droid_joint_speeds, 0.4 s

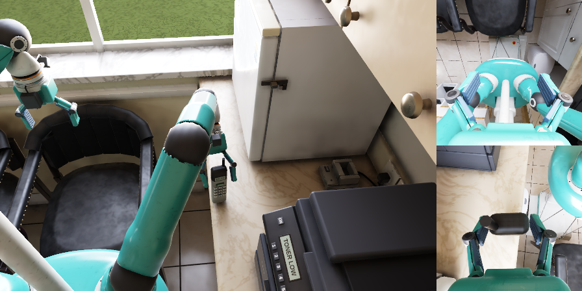R joints 17 21 93 -35 106 -16, 304 -419 993, -71 -12 -70, -16 99 0, 70. L joints -48 26 62 -14 107 46, 371 -13 1189, 0 0 -100, 0 -100 0, 96. Torso joints 474. Camera -252 -362 1755, 67 -6 -74, -9 -100 0

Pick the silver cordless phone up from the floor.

[0.00, 0.00, 0.01, 0.00, -0.01, 0.00, 0.27, 0.00, 0.00, 0.00, 0.00, 0.00, 0.00, 0.00, 0.000]
